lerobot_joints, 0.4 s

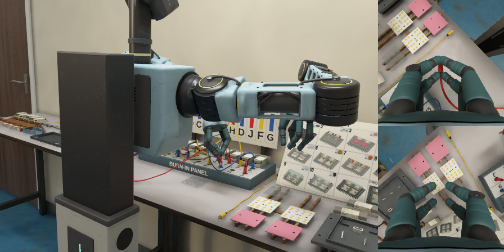R joints 120 84 -110 116 108 -102 -21, 357 -348 234, -17 12 -98, 57 82 0, 16, tips 19 -16 131, 19 16 131, -19 17 131, -19 -16 131. L joints 108 12 -115 99 135 -48 22, 341 -104 163, -31 -43 -85, -75 65 -5, 0, tips 19 4 131, 19 -5 132, -19 -8 131, -19 8 131. Torso joints 701. Base. Camera -656 -678 504, 80 56 -22, 58 -81 3
{"right_j1.pos": 119.6, "right_j2.pos": 84.4, "right_j3.pos": -109.7, "right_j4.pos": 116.0, "right_j5.pos": 108.1, "right_j6.pos": -102.2, "right_j7.pos": -21.4, "right_grip.pos": 14, "right_thumb_x.pos": 18.6, "right_thumb_y.pos": -16.1, "right_thumb_z.pos": 131.2, "right_index_x.pos": 18.6, "right_index_y.pos": 16.0, "right_index_z.pos": 130.8, "right_middle_x.pos": -18.6, "right_middle_y.pos": 16.5, "right_middle_z.pos": 130.6, "right_ring_x.pos": -18.6, "right_ring_y.pos": -16.3, "right_ring_z.pos": 130.7, "left_j1.pos": 107.5, "left_j2.pos": 12.1, "left_j3.pos": -114.5, "left_j4.pos": 99.4, "left_j5.pos": 135.3, "left_j6.pos": -48.0, "left_j7.pos": 22.0, "left_grip.pos": 0, "left_thumb_x.pos": 18.5, "left_thumb_y.pos": 3.9, "left_thumb_z.pos": 130.6, "left_index_x.pos": 18.6, "left_index_y.pos": -5.4, "left_index_z.pos": 131.7, "left_middle_x.pos": -18.6, "left_middle_y.pos": -8.2, "left_middle_z.pos": 131.1, "left_ring_x.pos": -18.6, "left_ring_y.pos": 7.7, "left_ring_z.pos": 131.1, "t1.pos": 701.0, "forward.pos": 0.0, "left.pos": 0.0, "turn_left.pos": 0.0}

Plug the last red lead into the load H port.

{"right_j1.pos": 119.6, "right_j2.pos": 84.4, "right_j3.pos": -109.7, "right_j4.pos": 116.0, "right_j5.pos": 108.1, "right_j6.pos": -102.2, "right_j7.pos": -21.4, "right_grip.pos": 14, "right_thumb_x.pos": 18.6, "right_thumb_y.pos": -15.5, "right_thumb_z.pos": 131.0, "right_index_x.pos": 18.6, "right_index_y.pos": 16.3, "right_index_z.pos": 130.9, "right_middle_x.pos": -18.6, "right_middle_y.pos": 17.4, "right_middle_z.pos": 130.8, "right_ring_x.pos": -18.6, "right_ring_y.pos": -16.1, "right_ring_z.pos": 130.6, "left_j1.pos": 117.6, "left_j2.pos": -6.3, "left_j3.pos": -119.4, "left_j4.pos": 79.9, "left_j5.pos": 126.0, "left_j6.pos": -64.4, "left_j7.pos": 18.2, "left_grip.pos": 0, "left_thumb_x.pos": 18.5, "left_thumb_y.pos": -19.9, "left_thumb_z.pos": 115.4, "left_index_x.pos": 18.6, "left_index_y.pos": 31.0, "left_index_z.pos": 103.9, "left_middle_x.pos": -18.6, "left_middle_y.pos": 27.0, "left_middle_z.pos": 105.5, "left_ring_x.pos": -18.6, "left_ring_y.pos": -27.1, "left_ring_z.pos": 105.6, "t1.pos": 700.8, "forward.pos": 0.0, "left.pos": 0.1, "turn_left.pos": 0.0}
